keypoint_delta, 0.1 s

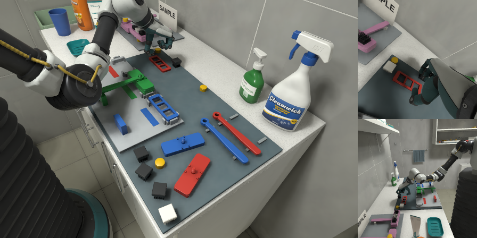R -56 421 759, -1 100 0, 83 1 55, 29, tips 16 17 107, 16 77 108, 6 44 74, -10 40 66, -21 39 59. Base. Camera 485, 3 71 70, 100 -4 0

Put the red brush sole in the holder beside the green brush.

R500516500503500503496500498t500500500i500500500m500500500r500501500l500500500 B500500500
